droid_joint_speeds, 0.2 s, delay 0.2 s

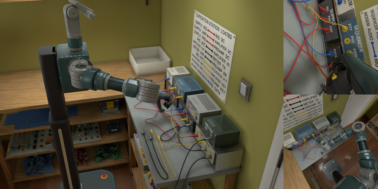R joints 87 37 -118 115 23 -66 60, 533 -74 85, 29 -38 -88, 81 59 1, 12, tips 17 28 106, 18 66 108, 6 44 74, -10 40 66, -21 39 59. Torso joints 726. Base. Camera 72 -1411 1031, 19 84 -51, 97 -23 -1

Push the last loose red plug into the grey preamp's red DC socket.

[-0.06, -0.05, 0.00, -0.08, -0.03, -0.04, 0.06, 0.88, 0.000, 0.000, 0.000, 0.000, 0.000, 0.000, 0.000, 0.000, 0.000, 0.000, 0.000, 0.000, 0.000, 0.000, 0.000, -0.001, 0.000, 0.000, 0.00]
